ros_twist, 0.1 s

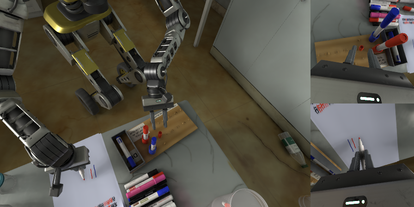R 396 -404 53, 0 0 -100, -48 -88 0, 14. L 491 -99 82, 52 -36 -77, -57 -82 0, 34. Base. Camera 650 -323 670, -35 41 -85, 71 70 4

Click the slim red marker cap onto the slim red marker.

right_twist: {linear: {x: 0.000, y: 0.000, z: -0.026}, angular: {x: 0.00, y: 0.00, z: 0.00}}
right_gripper: {position: 0.000}
left_twist: {linear: {x: 0.049, y: -0.031, z: -0.121}, angular: {x: -0.02, y: -0.03, z: 0.00}}
left_gripper: {position: 0.034}
cmd_vel: {linear: {x: 0.000, y: 0.000}, angular: {z: 0.00}}
